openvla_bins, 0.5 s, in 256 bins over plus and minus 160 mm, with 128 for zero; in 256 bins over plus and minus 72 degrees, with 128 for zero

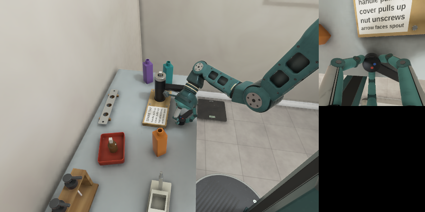R 102 60 873, -12 77 63, 66 -41 63, 38, tips 0 -28 151, 24 14 152, -23 13 151. Base. Camera 713, 1 -69 -72

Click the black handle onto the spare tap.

109 59 103 132 146 150 41 128 128 128 128 128 128 128 128 128 128 128 128
